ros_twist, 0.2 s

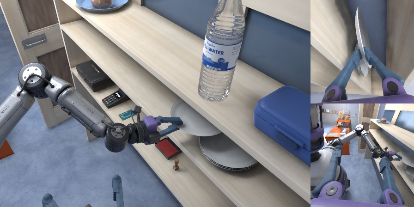R 283 -150 275, 14 97 -18, 97 -17 -17, 100. L 657 38 69, 97 -18 -14, 13 -3 99, 3. Camera 243 -408 683, 44 61 -66, 81 -58 1

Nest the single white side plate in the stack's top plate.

right_twist: {linear: {x: 0.000, y: 0.000, z: 0.000}, angular: {x: 0.00, y: 0.00, z: 0.00}}
right_gripper: {position: 0.100}
left_twist: {linear: {x: 0.008, y: -0.231, z: -0.007}, angular: {x: 0.00, y: 0.00, z: -0.21}}
left_gripper: {position: 0.000}
